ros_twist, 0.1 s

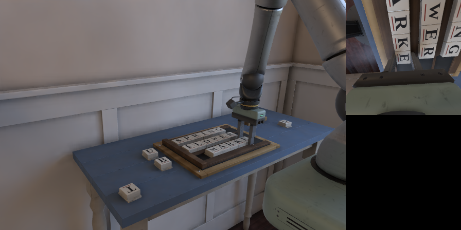R 407 -83 836, 0 0 -100, 100 1 0, 39. Base. Camera -154 639 1212, 78 -55 -31, -57 -82 1

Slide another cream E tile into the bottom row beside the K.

twist: {linear: {x: 0.002, y: 0.040, z: 0.000}, angular: {x: 0.00, y: 0.00, z: 0.00}}
gripper: {position: 0.054}
cmd_vel: {linear: {x: 0.000, y: 0.000}, angular: {z: 0.00}}
